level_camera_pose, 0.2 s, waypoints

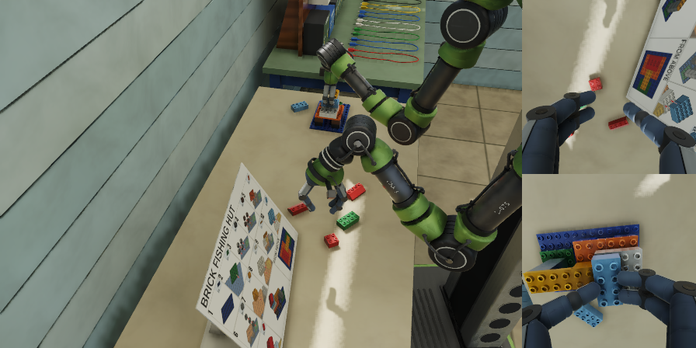R 224 889 1370, 0 100 -2, -30 -2 -96, 18, tips 0 -18 129, 12 17 130, -12 17 130. L 124 804 753, 1 100 0, -100 1 -1, 35, tips 0 27 145, 12 -25 147, -12 -25 147. Base. Camera 1724, -3 67 74, 100 4 0
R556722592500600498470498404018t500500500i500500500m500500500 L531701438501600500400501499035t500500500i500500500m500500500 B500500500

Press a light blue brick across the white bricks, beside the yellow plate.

R556723592500600498470498404003t500506497i500496498m500496498 Lt500501500i500499500
